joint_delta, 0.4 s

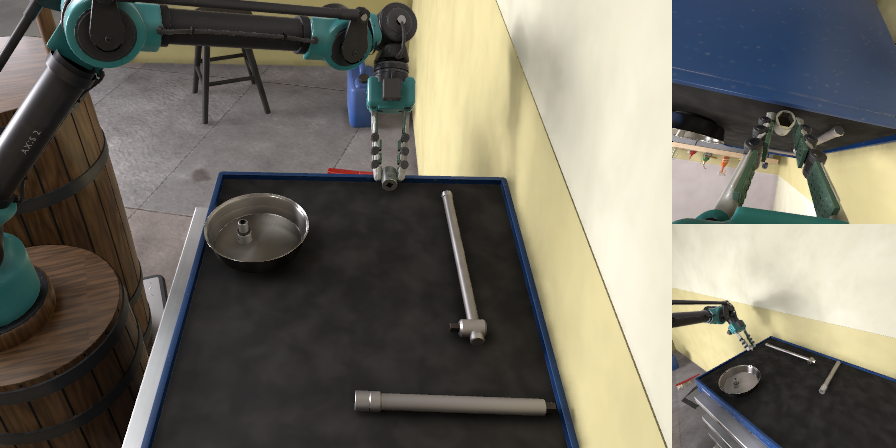R joints -94 43 103 -42 106 108, 323 689 988, 66 -24 -71, 34 94 0, 26. Camera 1180 310 1673, -72 23 -66, 31 95 0

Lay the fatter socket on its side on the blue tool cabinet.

R499502507494502497474
